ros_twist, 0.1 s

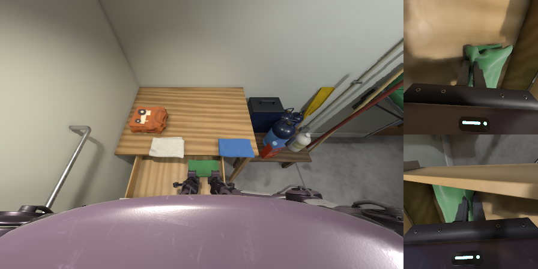R 360 -80 343, 54 0 -84, -84 1 -54, 8. L 361 57 343, 54 0 -84, 84 -1 54, 7. Base. Head 0 58. Camera 121 0 1235, 53 0 -85, 0 -100 0

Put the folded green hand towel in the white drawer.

right_twist: {linear: {x: 0.040, y: -0.003, z: -0.002}, angular: {x: 0.01, y: -0.17, z: 0.02}}
right_gripper: {position: 0.000}
left_twist: {linear: {x: 0.039, y: -0.001, z: -0.006}, angular: {x: -0.04, y: -0.17, z: -0.03}}
left_gripper: {position: 0.000}
cmd_vel: {linear: {x: 0.000, y: 0.000}, angular: {z: 0.00}}
head: {pan: 0.00, tilt: 0.00}
